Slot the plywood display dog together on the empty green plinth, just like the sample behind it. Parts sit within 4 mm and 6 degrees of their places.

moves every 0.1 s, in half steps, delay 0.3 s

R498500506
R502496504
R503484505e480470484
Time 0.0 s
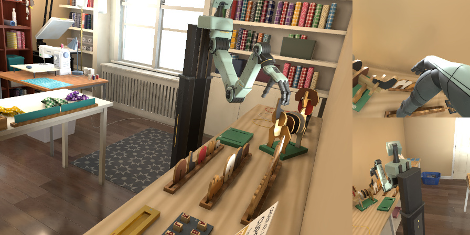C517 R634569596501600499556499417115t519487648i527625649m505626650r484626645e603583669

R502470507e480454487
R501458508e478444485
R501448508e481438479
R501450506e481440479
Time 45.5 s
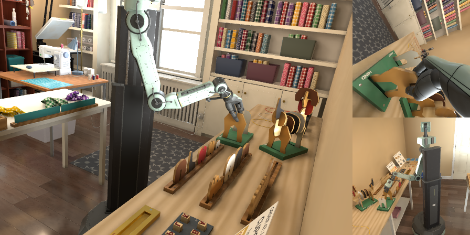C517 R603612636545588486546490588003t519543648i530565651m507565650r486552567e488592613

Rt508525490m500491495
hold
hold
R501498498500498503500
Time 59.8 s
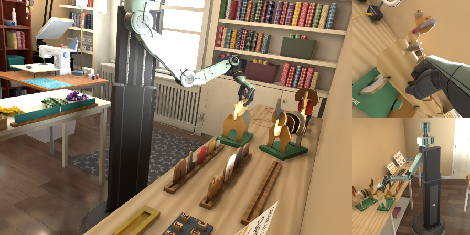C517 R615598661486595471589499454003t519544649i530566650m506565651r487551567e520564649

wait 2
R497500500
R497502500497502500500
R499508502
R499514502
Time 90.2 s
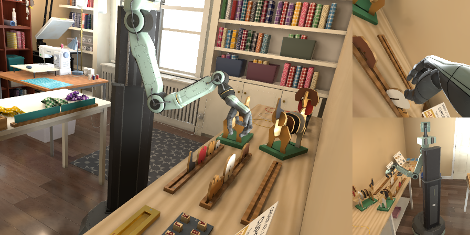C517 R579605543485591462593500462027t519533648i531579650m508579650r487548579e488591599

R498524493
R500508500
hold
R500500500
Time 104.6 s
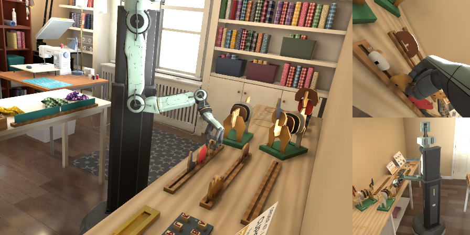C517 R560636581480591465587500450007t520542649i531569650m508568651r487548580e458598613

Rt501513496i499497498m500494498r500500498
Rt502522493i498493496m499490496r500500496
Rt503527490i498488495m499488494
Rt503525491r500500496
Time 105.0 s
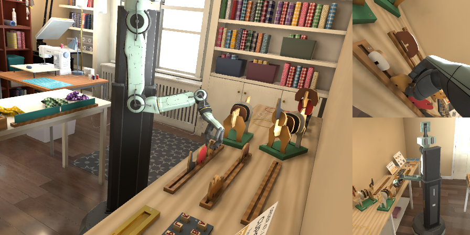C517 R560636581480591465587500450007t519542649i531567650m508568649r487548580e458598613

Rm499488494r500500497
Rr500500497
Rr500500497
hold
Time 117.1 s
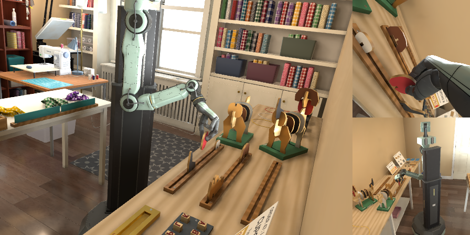C517 R551617575484587453594499466003t519543649i532564650m509566650r487550570e451598613

R524454591502472501500t504526490r500502499
R523454593503472500500
R523454593503474500500
R523452590502474501500
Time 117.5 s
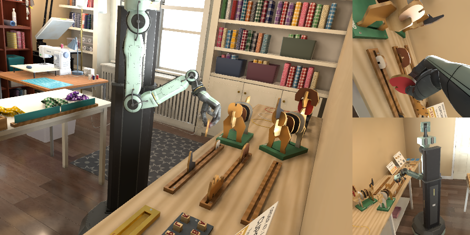C517 R556607595493586450599500486003t519543649i532564650m509566650r487551568e455598613

R523452590502474501500
R524452591500474500500
R524454591500472500500
R524454591502472501500
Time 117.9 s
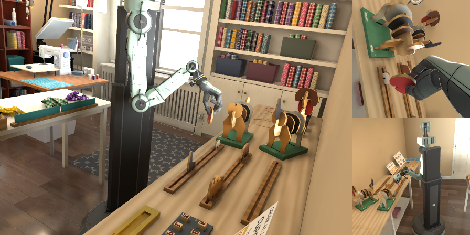C517 R561597615503586450600500506003t519543649i532564650m509566650r487552568e464597616

R527454588503472500500
R533456586503472500500
R540458584502472501500
R550460581502470501500
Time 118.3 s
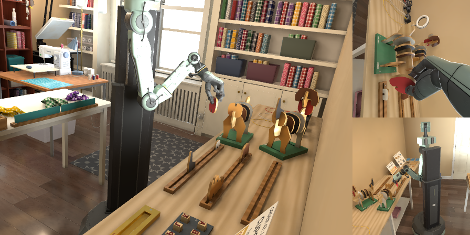C517 R566587635514586451596500527003t519543649i532564650m509566650r487552568e475595623

R557462576502470501500
R564466570501472498500
R573468566501470498500
R579472558503470500500
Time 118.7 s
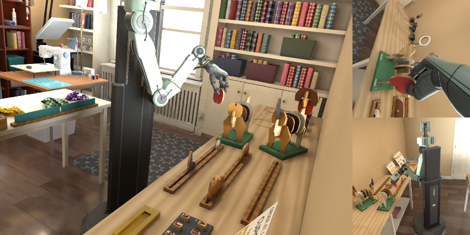C517 R577578653523587455588501547003t519543649i532564650m509566650r487552568e489589632

R584476552503472500500
R588480547501472498500
R591482543501472498500
R593482541504472498500t505526490i496485493
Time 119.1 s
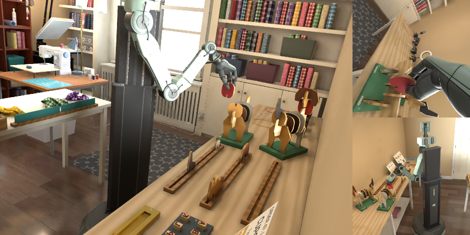C517 R594572667532587461576501565003t519543649i532564650m509566650r487552568e503581638

R591482540504474498500
R587484539501474498500
R582488535501476498500
R560500525503482497500
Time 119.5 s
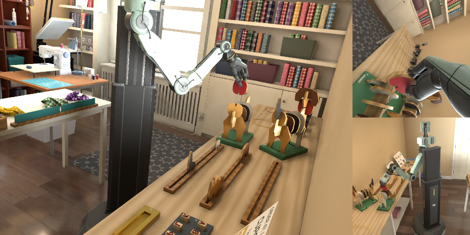C517 R614568677538587469562501579003t520543649i532564650m509566650r487552568e517571641

R534514512503490497500
R513514503
R503504500501498498500
hold
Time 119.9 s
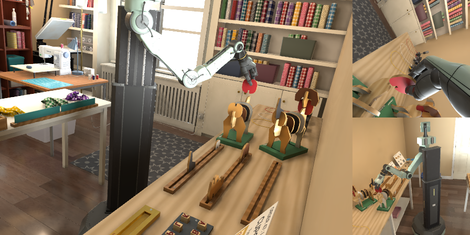C517 R628568683542587474550501586003t520543649i532564650m509566650r487552568e525563642

hold
R501506498507504498500
R501510498510508498500
R498516499507506498500
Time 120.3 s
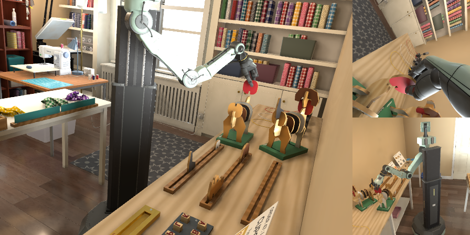C517 R628568683543587475550500587003t520543649i532564650m509566650r487552568e525563642

R500522500
R500524500
R500522500
R500518500t506526490i495484493
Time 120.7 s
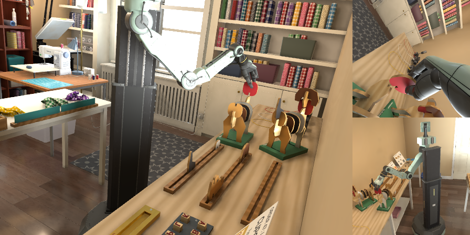C517 R628572683544587478553495585003t520543649i532564650m509566650r487552568e523566640

R498518499
R497518500
R499518502
R500518500
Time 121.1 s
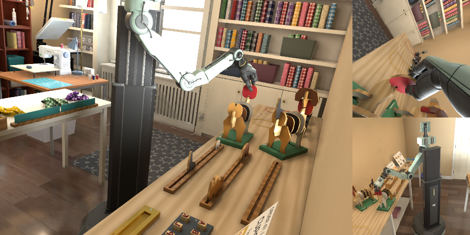C517 R628576683543587478553495585003t520543649i530564650m509565650r487552568e521567640

R500520500
R500520500
R500516500
R500508500
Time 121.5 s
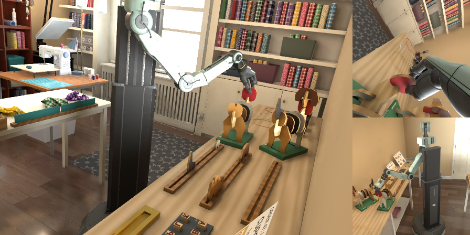C517 R628581683543587478553495585003t520543649i530564650m509565650r487552568e520569639

hold
hold
hold
R498504499t503513496i499492497m499495498
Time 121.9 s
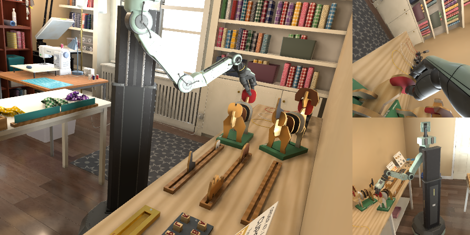C517 R628582683544587478553495585003t520543649i530564650m509566650r487552568e519569639

Rt501500500i500500501m500499500
R500502497t500499500i500501500m500501500
R500500497
Rt500500499i499501499m500501500
R498500499t500499500m500501500
Rt500496500i499505500m500505500r500500501
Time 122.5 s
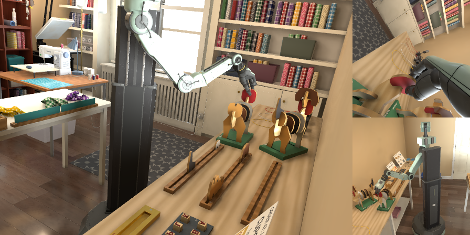C517 R628582683544587478553495585006t519541649i530566651m509567650r487552568e519570639

Rt500492500i500513500m500510500r500498505
Ri501511500r500499506
Rt500499500i501504500m500503500r500499506
R500484500t500501500i501499500m500501500r500499506
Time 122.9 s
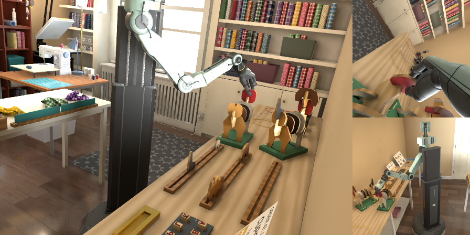C517 R628582683544587478553495585012t519538649i529569650m509570650r487552568e519570639

R500460500t500499500i501501500m500502500r500498505
R496440489500502500500t500499500r500498504
R489430473502506501500r500499503
R479446447505512504500
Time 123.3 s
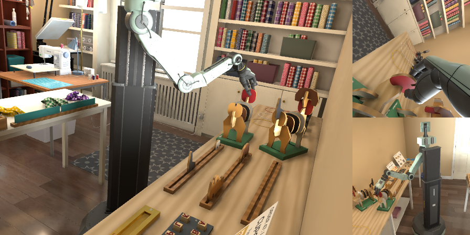C517 R628580683544587478553495585022t519535649i530576650m509576650r487550576e520568639

R470478419507518508500
R464500404507520508500
R464506402507522508500
R462508400507522508500
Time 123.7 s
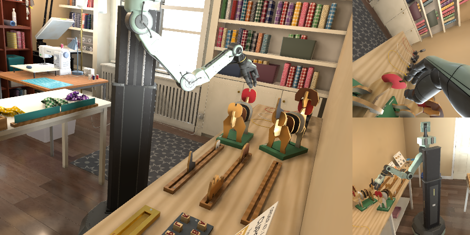C517 R625568674541588477558494581026t519534649i531579650m509579650r487549580e522569636

R462508400507522508500
R462508400508522509500
R462508400508522509500
R462508400507522508500
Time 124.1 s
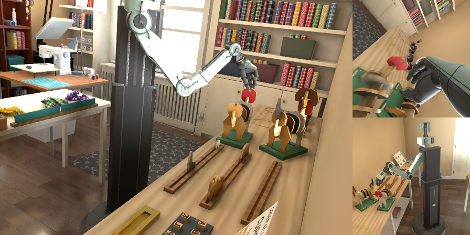C517 R616569653533592477570493571026t519534649i531579650m509579650r487549580e517575626

R462508400507522508500
R462510400507522508500
R463512399507522508500
R462514400508522506500
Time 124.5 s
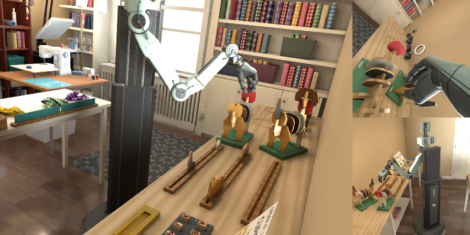C517 R608570631524595478581492558026t519534649i531579650m509579650r487549580e512579616

R464514402508522506500
R462518400508522506500
R462518403509522505500
R462520403509522505500
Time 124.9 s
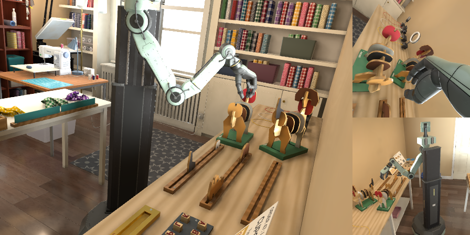C517 R600573610517597481590493543026t519534649i531579650m509579650r487549580e507583607

R462522403509522505500
R462524403509522505500
R462526403507522503500
R464528404507522503500
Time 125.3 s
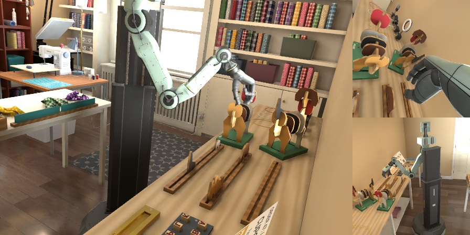C517 R591577588510598486596494527026t519534649i531579650m509579650r487549580e500585598

R463528406509520502500
R463530406509520502500
R463532406509522502500
R463536406510522500500
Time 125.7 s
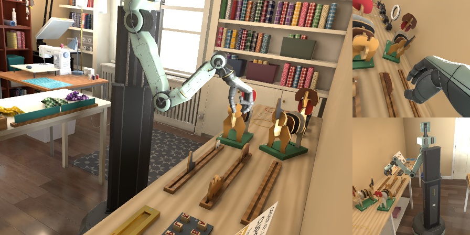C517 R583583567506600492599495511026t519534649i531579650m509579650r487549580e494587591

R464536407508522499500
R463538409508520499500
R463538409508520499500
R463538409508522499500
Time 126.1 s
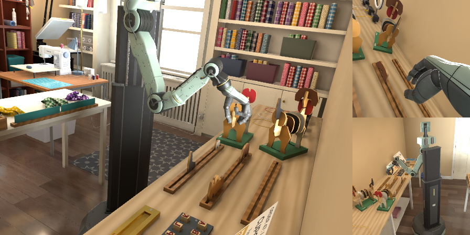C517 R575591546505600500600495494026t519534649i531579650m509579650r487549580e488588585

R463538409507522501500
R464540407508522499500
R464538407508522499500
R462538407508522499500
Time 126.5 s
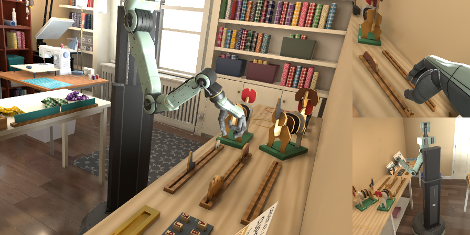C517 R567599526506600506597496478026t519534649i531579650m509579650r487549580e483587579

R463538409508520499500
R466538411508520499500
R467536417507520501500
R473536435504516501500
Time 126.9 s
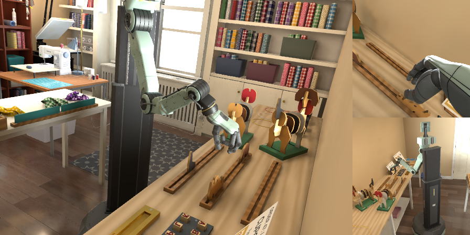C517 R559608506508599513592497462026t519534649i531579650m509579650r487549580e480585571

R486536463502508501500
R496528486500504500500
hold
hold
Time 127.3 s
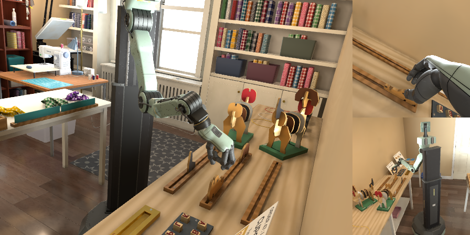C517 R553617490510598518587500451026t519534649i531579650m509579650r487549580e479581564

hold
R500502500t500501500i500498500m500499500
R501516498t500504500i500495500m500495500
R501530498t500505500i500493500m500494500
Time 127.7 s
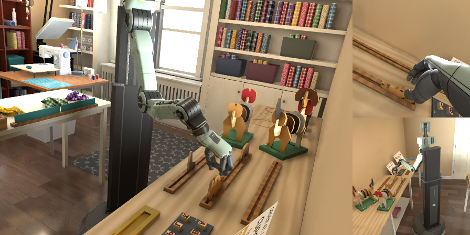C517 R552619489510598518587500450026t519534649i531579650m509579650r487549580e479582564

R501538498t500505500i500493500m500494500
R501540498t500504500i500493500m500494500
R500536500t500504500i500493500m500494500
R500530500t500504500i499493499m500494499
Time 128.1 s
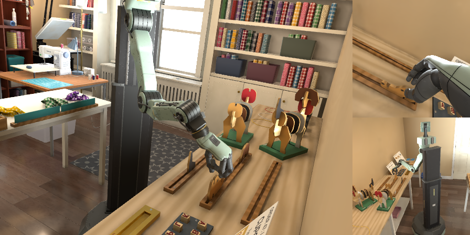C517 R553624489510598518587500450017t519537649i531573650m509574650r487549580e479582565

R500516500t500504500i499493499m500494499
R500504500t500499500i499498499m500494500
Rt501510497i499495498m499497498r500500499
Rt502520493i498491496m499494496r500500496
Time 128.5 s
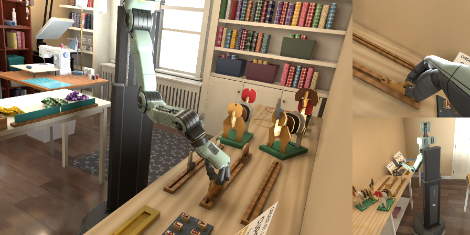C517 R553631489510598518587500450007t519541649i531566650m509567650r487549580e479582565

Rt503528489i498488495m499491494
Rt503526490m499490495r500500496
Rr500500497
Rr500500497
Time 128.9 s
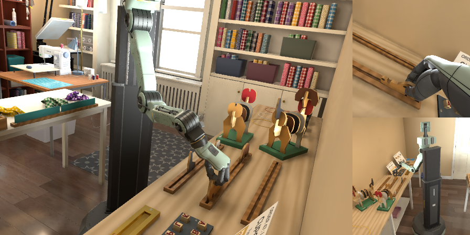C517 R553631489510598518587500450004t519542648i531565650m508565649r487549578e479582565

R500496500r500500497
R502474501r500501497
R504452508
R517440529r500501497
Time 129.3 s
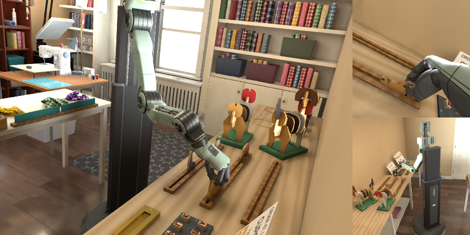C517 R553631489510598518586500450003t520543648i532564650m508565649r487549574e479582565

R533440555
R545446572i496488495m499489494r500501497
R549452580
R549454580
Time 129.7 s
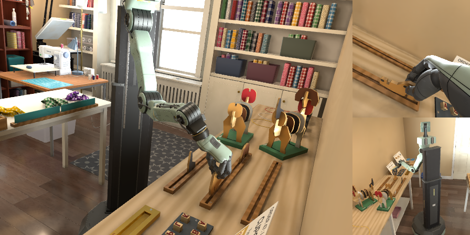C517 R555621493511598518586500450003t519543648i532564650m508566650r487550570e480584568

R547456579
R549454580
R549454580
R549454580
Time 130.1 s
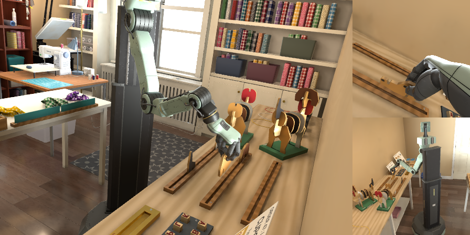C517 R566610511510598517586500450003t519543648i530565650m509565649r487551568e483586576

R549454580
R549454580
R547454579
R546454580
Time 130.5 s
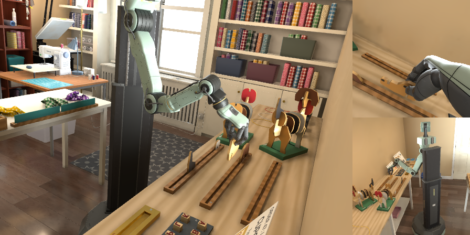C517 R576600528510598517586500450003t519543648i530565650m509565649r487551568e488587582

R546456583501500498500
R545456585
R543458584
R542460585
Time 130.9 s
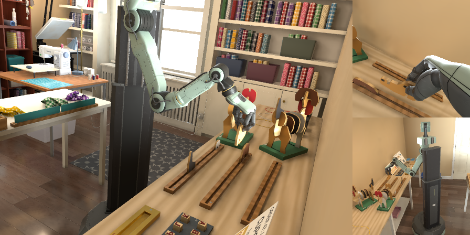C517 R586590546510598518586500450003t519543648i530565650m509565649r487551568e495585587

R541458587
R539460588
R537462588
R535462590
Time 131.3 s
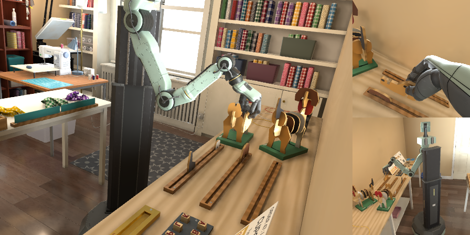C517 R596581565511598518586500449003t519543648i530565650m509565649r487551568e504582593

R534462592503500500500
R533464593
R533466593
R530468593
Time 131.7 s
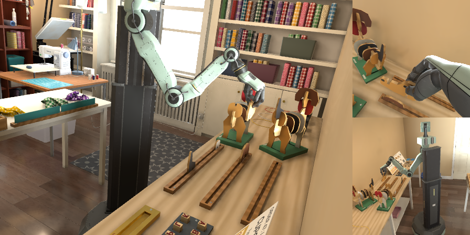C517 R604572585511598518586500449003t519543648i530565650m509565649r487551568e512578601

R529468595500500500500
R527468594
R524468594
R523470596
